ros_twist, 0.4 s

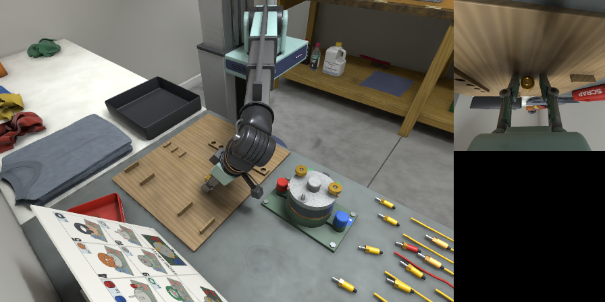R 378 -676 28, -57 -9 -82, 17 -99 -1, 38. Camera 762 -977 581, -53 51 -68, 73 68 -6

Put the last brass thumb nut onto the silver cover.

twist: {linear: {x: -0.006, y: 0.003, z: 0.010}, angular: {x: 0.08, y: -0.52, z: 0.00}}
gripper: {position: 0.038}
